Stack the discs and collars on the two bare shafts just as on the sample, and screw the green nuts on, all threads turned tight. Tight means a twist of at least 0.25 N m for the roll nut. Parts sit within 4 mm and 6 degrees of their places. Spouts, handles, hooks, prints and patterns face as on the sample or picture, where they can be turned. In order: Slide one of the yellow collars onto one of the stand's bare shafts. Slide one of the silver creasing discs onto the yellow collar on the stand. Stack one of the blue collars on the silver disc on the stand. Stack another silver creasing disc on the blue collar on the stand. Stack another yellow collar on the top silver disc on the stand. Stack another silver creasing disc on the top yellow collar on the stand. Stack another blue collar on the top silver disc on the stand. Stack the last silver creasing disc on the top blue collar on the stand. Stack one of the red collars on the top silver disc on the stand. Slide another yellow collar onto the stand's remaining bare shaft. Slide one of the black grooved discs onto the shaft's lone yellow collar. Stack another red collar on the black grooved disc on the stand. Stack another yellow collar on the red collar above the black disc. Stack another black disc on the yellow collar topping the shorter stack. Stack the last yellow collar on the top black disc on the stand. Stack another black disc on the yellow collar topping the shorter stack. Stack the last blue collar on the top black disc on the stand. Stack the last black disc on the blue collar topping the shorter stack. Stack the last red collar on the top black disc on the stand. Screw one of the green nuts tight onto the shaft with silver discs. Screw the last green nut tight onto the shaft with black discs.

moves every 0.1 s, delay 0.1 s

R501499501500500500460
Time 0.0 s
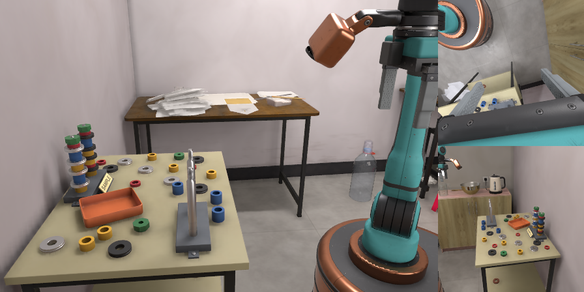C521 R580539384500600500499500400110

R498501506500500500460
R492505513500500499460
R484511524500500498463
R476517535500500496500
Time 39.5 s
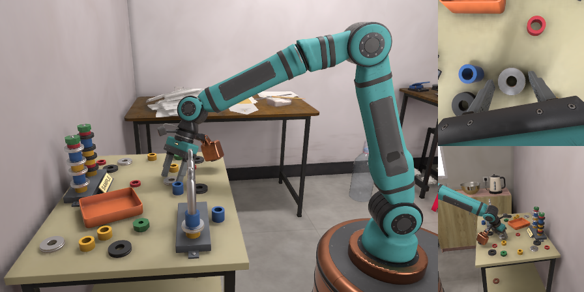C521 R463620488469590469430500571066

R501500500
R501499500500500500475
hold
hold
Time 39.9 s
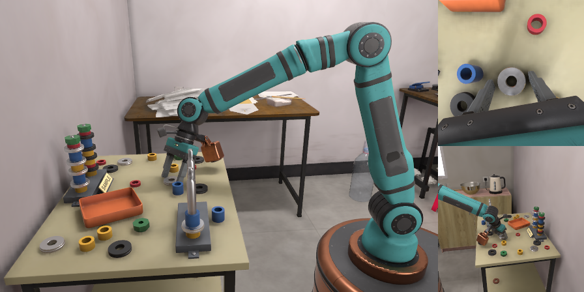C521 R463621488469590469430500571065

hold
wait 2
R501488499
R501475498
R503457493
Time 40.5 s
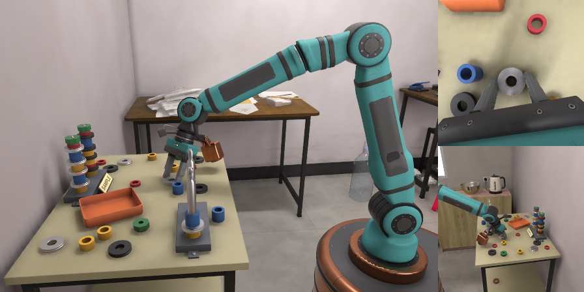C521 R463620488469590469430500571051

R505445486
R509439475
R512440465
R514443457
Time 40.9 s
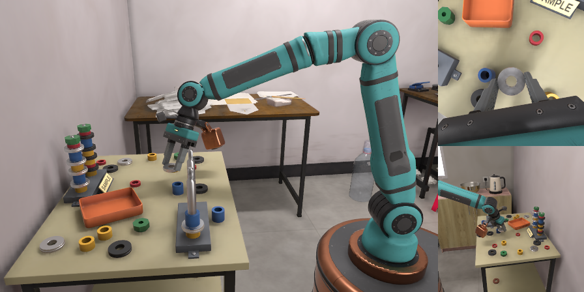C521 R464605484469590470430500571051

R515446452
R515447450
R515448449
R516448449
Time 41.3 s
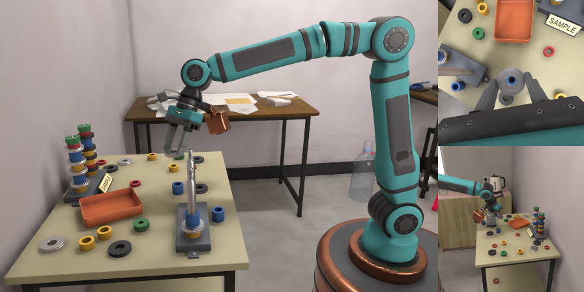C521 R468588470469590470430500572051

R516450449
R518454446
R518461442
R519474437
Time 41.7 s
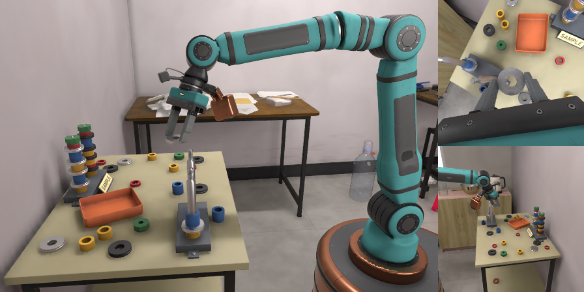C521 R473572453469590470430500572051

R520486434
R521498434
R521505436
R519509443
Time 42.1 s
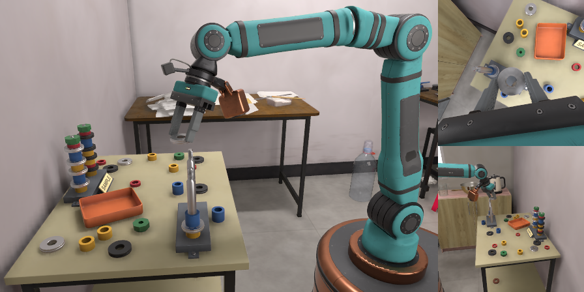C521 R479566432469590470430500572051

R516509451
R512507464
R509504474
R506502486
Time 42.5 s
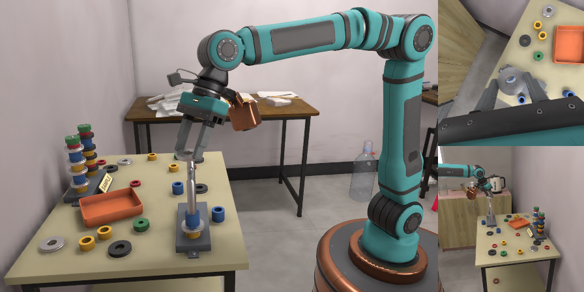C521 R485569414469590470430500572051

R503500494
hold
hold
hold
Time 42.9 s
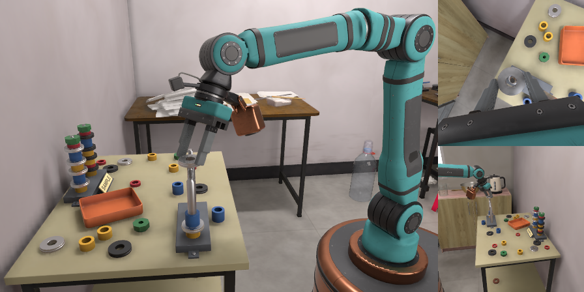C521 R486570410469590470430500571051

hold
hold
hold
R502498502
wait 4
R500506501
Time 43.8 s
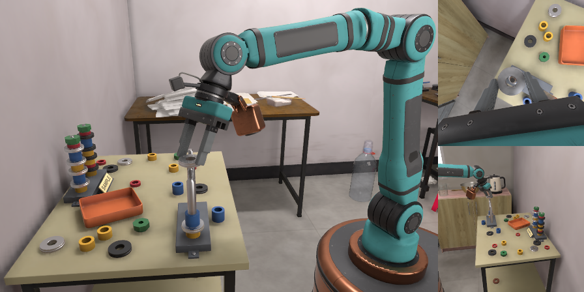C521 R486570411469590470430500571051

R499514501
R499522501
R500525501
R501527502
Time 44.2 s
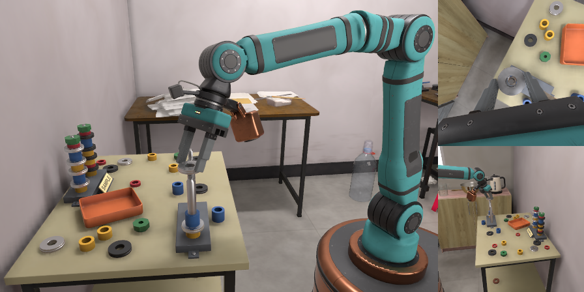C521 R485575411469590470430500571051

R501529501
R501535501
R501541501
R501542501
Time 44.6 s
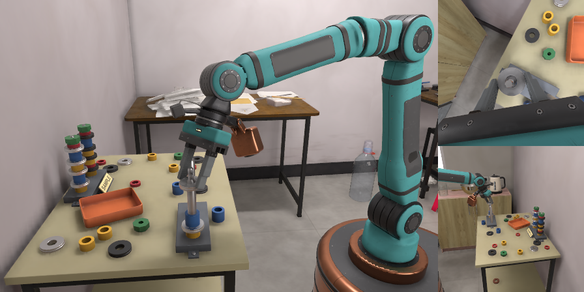C521 R485586411469590469430500571051

R501537502
R501528502
R501521502
R501512501
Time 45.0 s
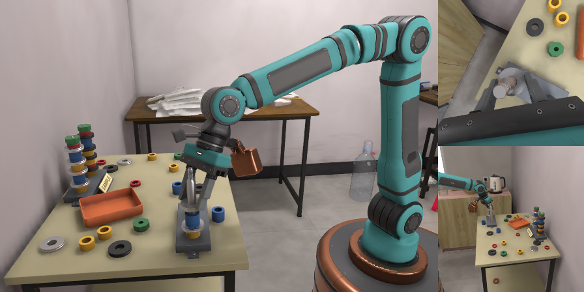C521 R485598411469590469430500571050

R501506501
R501502501
R501500501500500500514
hold
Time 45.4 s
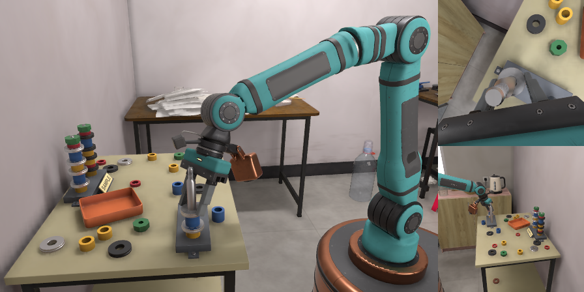C521 R485601411469590469430500571051

hold
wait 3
R501488501
R500476500
R498460500
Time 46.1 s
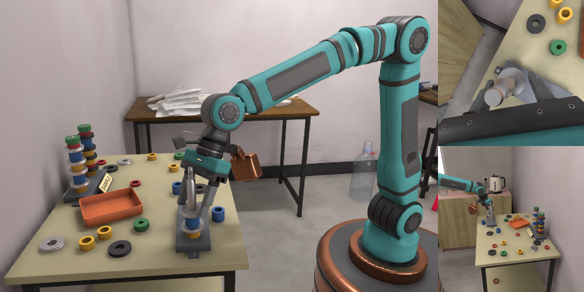C521 R485600411469590470430500571064

R495448500500500500484
R489440500
R483436500
R472440499
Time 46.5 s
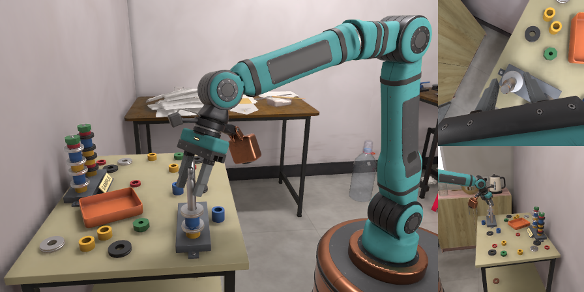C521 R484586410469590470430500571048

R461448498500500500500
R449462497
R440476497
R435492496500500500500
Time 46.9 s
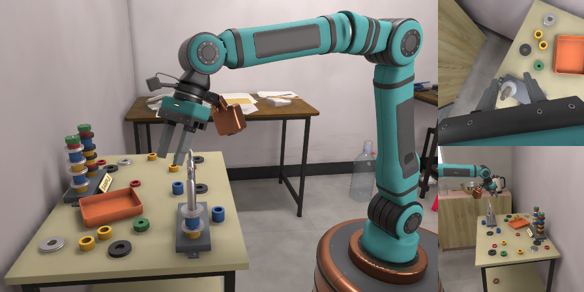C521 R473568410470590470430500571048

R434504496
R435516496500500500500
R438525497
R443534497500500500500
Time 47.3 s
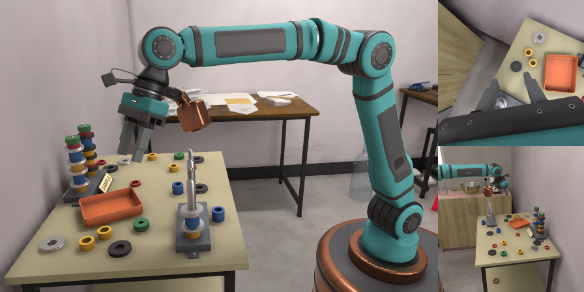C521 R451568408470591470430500571048

R448541498
R456548498
R464554499501500500500
R474557499
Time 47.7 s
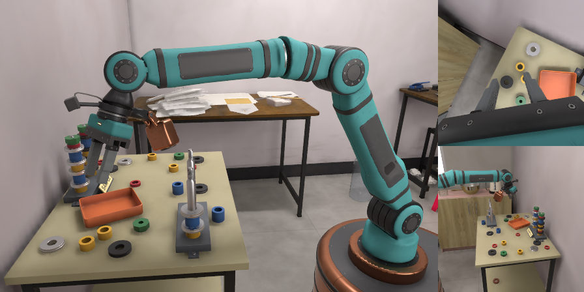C521 R433581407471591471430501571048

R482557499
R489551500
R494542500
R498530501
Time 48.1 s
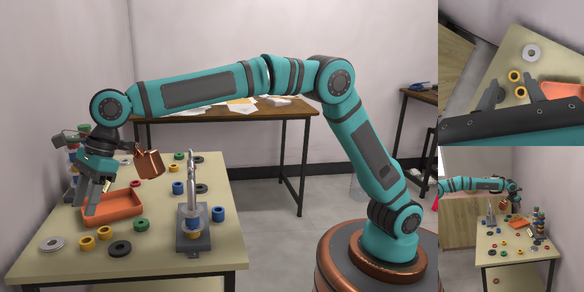C521 R426600406471591471430500571048

R500520501
R500512501
R500506501
hold
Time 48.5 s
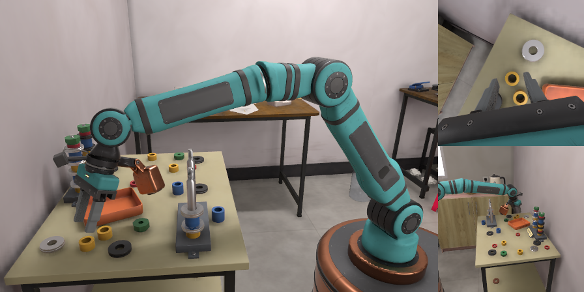C521 R425609406471591471430500571048

hold
hold
R502507501
R503516501
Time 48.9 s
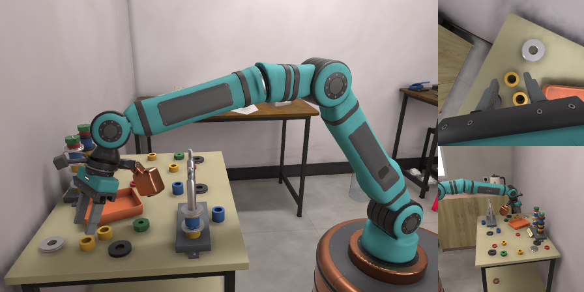C521 R425610406471591471430500571048

R503523500
R503523500
R502517500
R502512501
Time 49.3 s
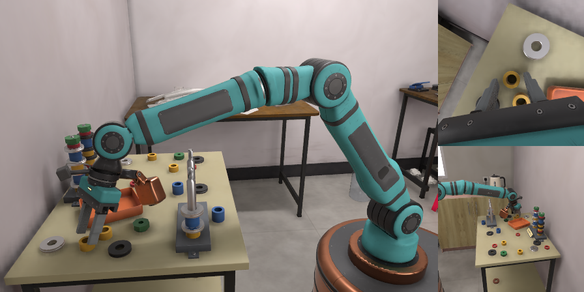C521 R425617406471591471430500571048

R501506501
hold
R500500501
R501499501500500500475
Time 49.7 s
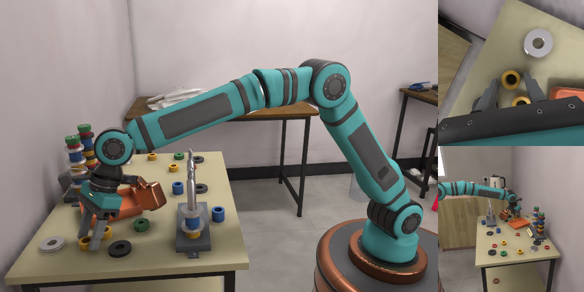C521 R425620406471591471430500571048

hold
hold
hold
hold
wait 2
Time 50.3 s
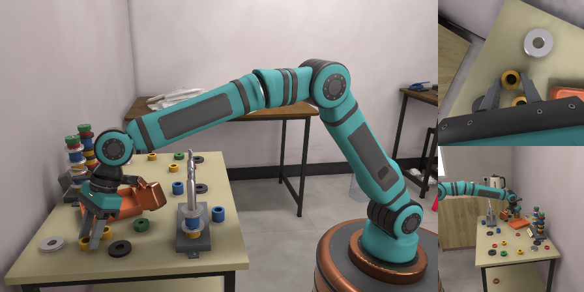C521 R425620406471591471430500571033

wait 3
R500488501
R500476501
R501459501
R504447501
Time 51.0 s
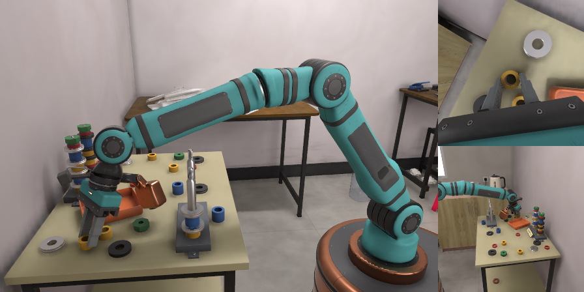C521 R425617406471591471430500571033

R508438501
R512434502
R518433502
R524434503
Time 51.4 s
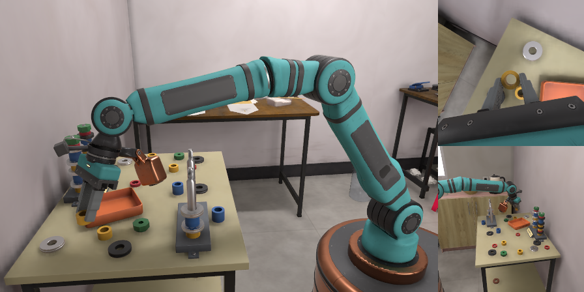C521 R427599406471591472430500571033

R532437503
R538442504
R546448504
R552455505
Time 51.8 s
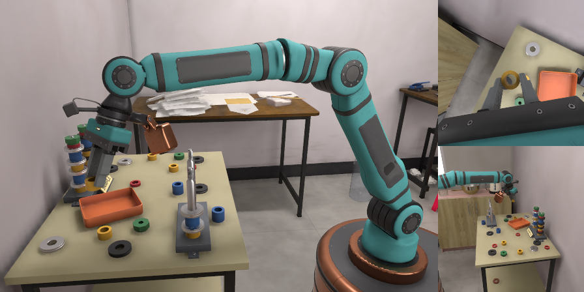C521 R436579407471591472430500571033

R559463506
R563470506
R566477506
R567482506
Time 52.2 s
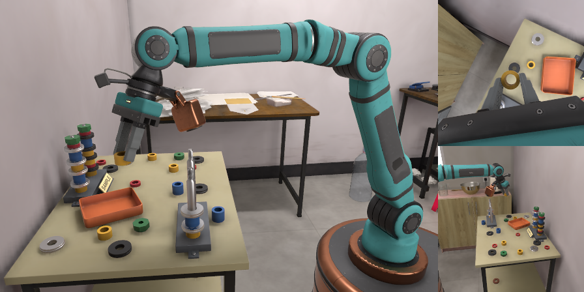C521 R454566409471591471430500571033

R566489507
R563495507
R553505505
R542513504
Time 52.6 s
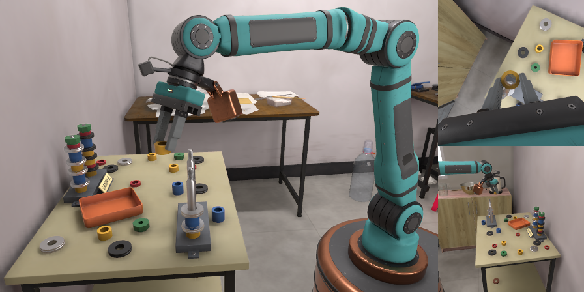C521 R475562410470591471430500571033

R527518503
R515517502
R507511501
hold
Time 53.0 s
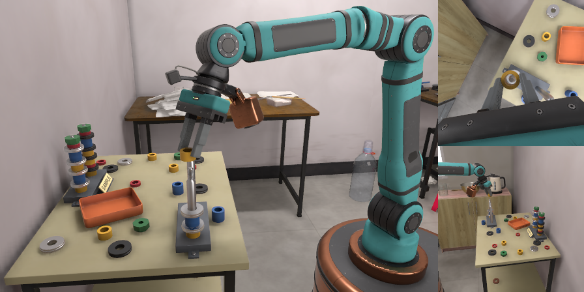C521 R486567411471591471430500571033

R502500501
hold
hold
hold
R501506501
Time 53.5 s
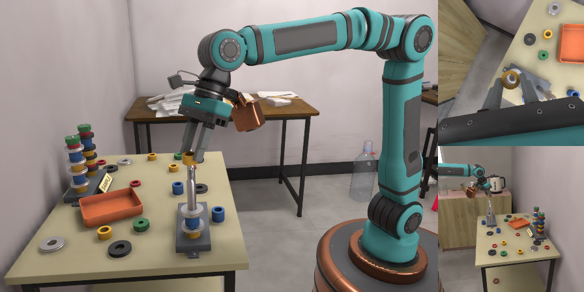C521 R486569411471591471430500571033

R501514501
R501522501
R501525501
R501526501
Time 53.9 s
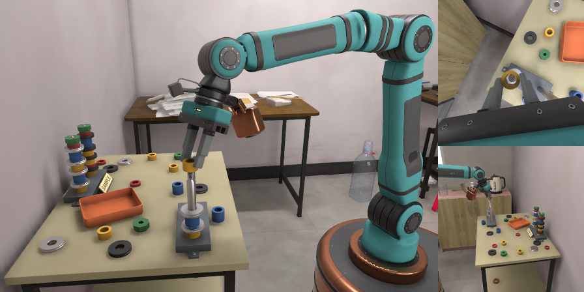C521 R486574411471591471430500571033

R501527502
R501532502
R501536501
R501537501
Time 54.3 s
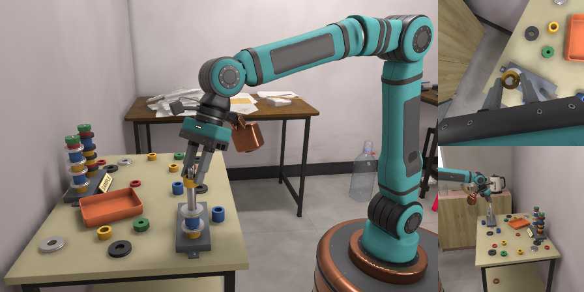C521 R486584411471591471430500571033

R501533501
R501526501
R502519501
R501512501
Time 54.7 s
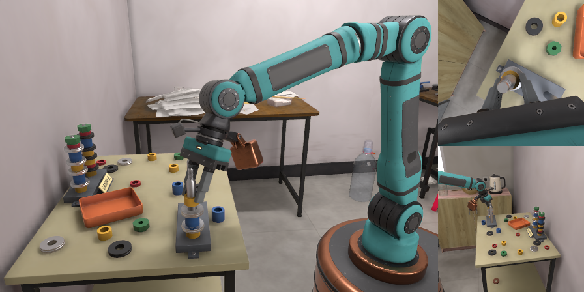C521 R486595411471591471430500571033

hold
R501502501
R501500501500500500513
hold
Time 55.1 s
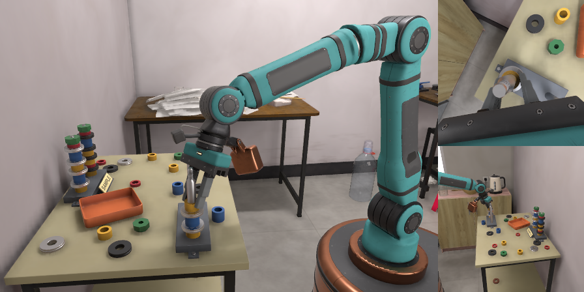C521 R486597411471591471430500571036

hold
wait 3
R500487501
R499475500
R493458500
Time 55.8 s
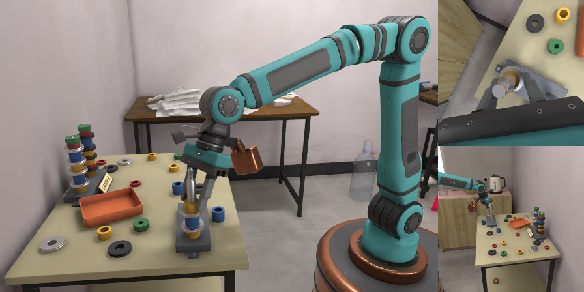C521 R486597411471591472430500571046

R485449500500500500520
R471447500
R458452499500501500500
R446464498499503501500
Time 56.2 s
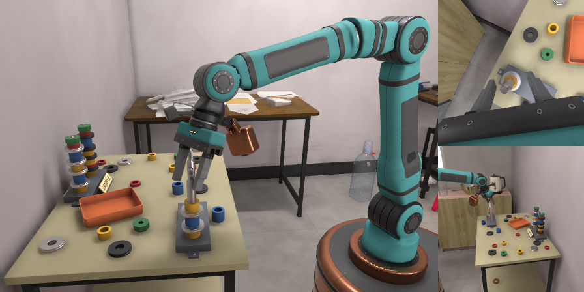C521 R482583411471591472430500571066

R438475498499505501500
R434487498499506501500
R431495498499506501500
R431503498499506501500
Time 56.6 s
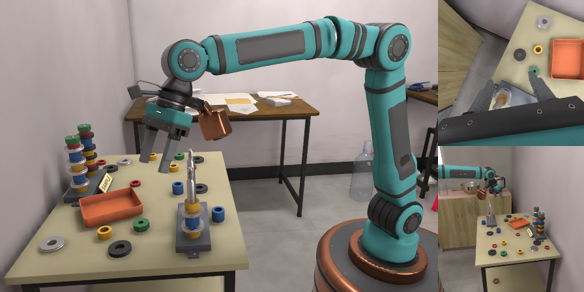C521 R463573410470591472433500574066

R431508498499506501500
R432513497499506502500
R433516497499506502500
R435521498499506502500
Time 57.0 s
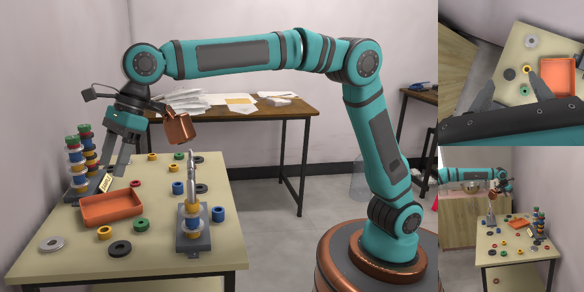C521 R440575409468591474438500578066

R438526499500506501500
R441533499500506501500
R446539498499506501500
R454545498499506502500
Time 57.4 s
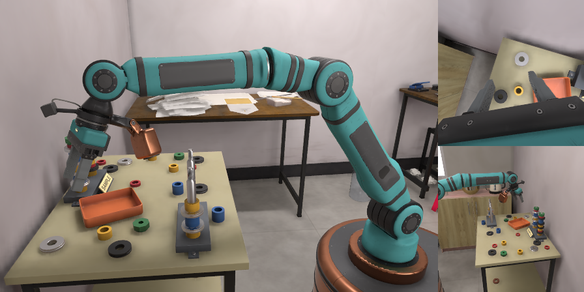C521 R419584408465591476443500582066

R464548499499506502500
R476546500
R486541501500504501500
R493531501
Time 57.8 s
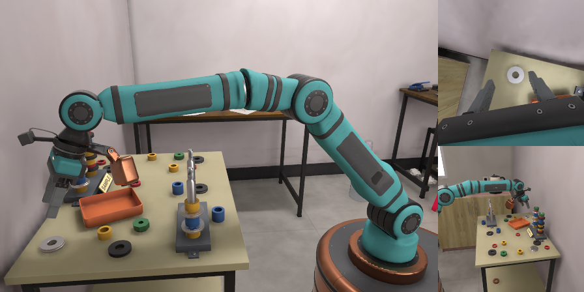C521 R406599407463590478449500586066

R497521501
R500513501
R500506501
hold
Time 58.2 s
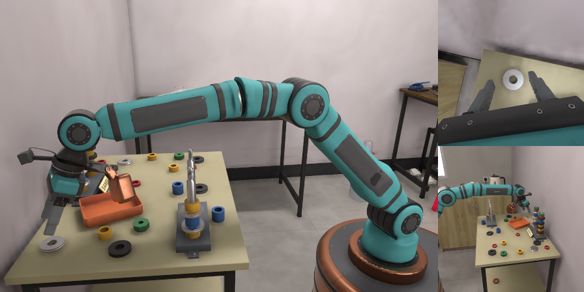C521 R404609407462590479450500587066

hold
hold
hold
R502508501
R502518501
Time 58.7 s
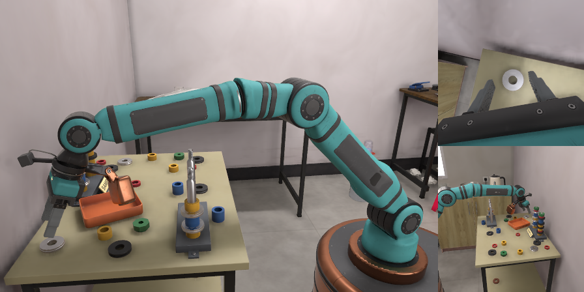C521 R403609407462590479450500587066

R502525501
R501525500
R501519501
R501514501
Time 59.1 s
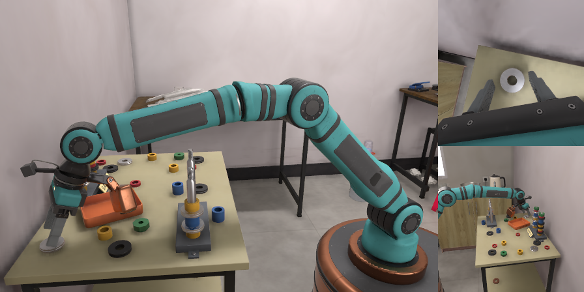C521 R404616407462590479450500587066

R501507501
R501503501
hold
R501499501500500500475
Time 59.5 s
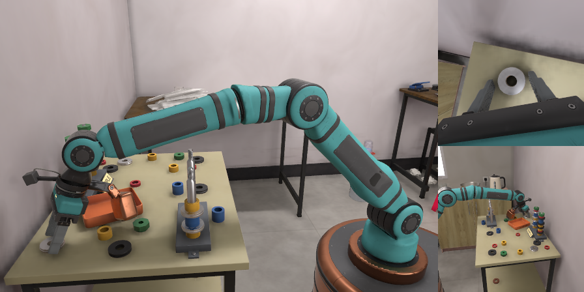C521 R404620407462590479450500587066

hold
hold
hold
hold
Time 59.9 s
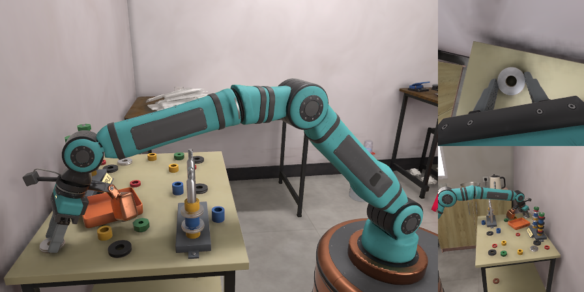C521 R404621407462590479450500587051

hold
R501488501
R502475501
R507457501499498500500
R513444501499497500500
R523437502500495501500
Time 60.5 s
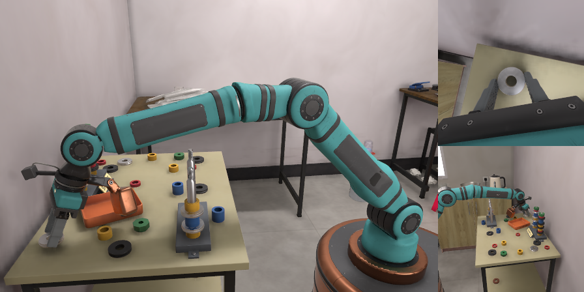C521 R404615407462590478450500587051

R532437502500495501500
R542440502500495500500
R549445503500495500500
R555451503500495500500
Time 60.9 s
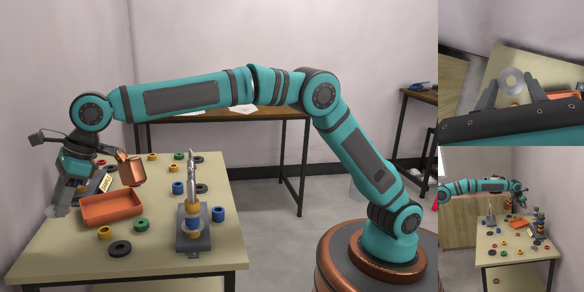C521 R413595408463590476446500584051

R558455503500494500500
R562459503500494500500
R563463503500494499500
R565466504500495499500
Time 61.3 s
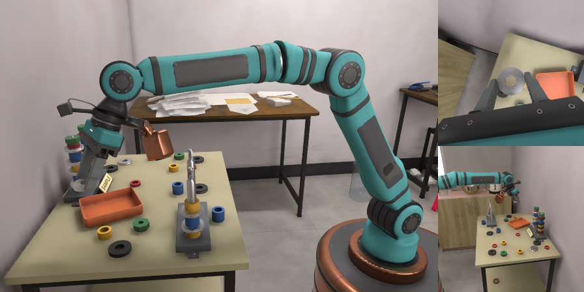C521 R431581408464590474440499580051

R567470504500495500500
R569474504500495500500
R570479503500495500500
R570486503500495499500
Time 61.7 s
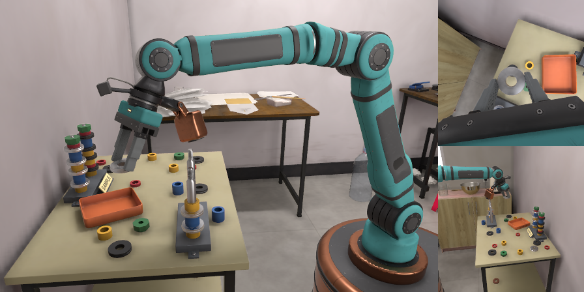C521 R452571409466590472436499577051

R568492504500495499500
R561498504500495499500
R552502504500496500500
R540504503500497500500
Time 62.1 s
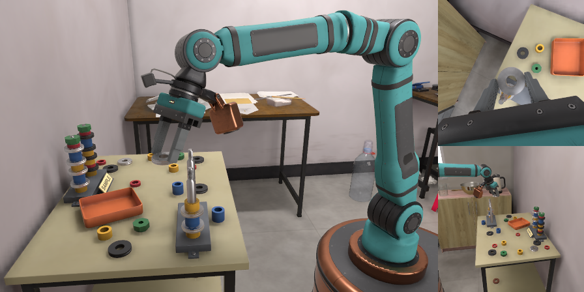C521 R474568410468590470432500573051

R529504502
R517502502
R509500501
hold
